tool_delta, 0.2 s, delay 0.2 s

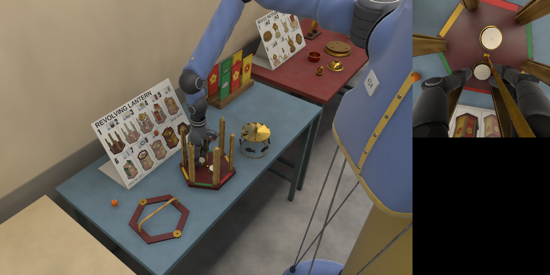R -27 1025 1067, 3 100 -2, -49 0 -87, 38, tips 0 -31 177, 15 30 178, -15 29 178. Base. Camera 1078, 0 65 76, 100 0 0

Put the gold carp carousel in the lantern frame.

R502500434500500500501t500500500i500500500m500500500 B500500500
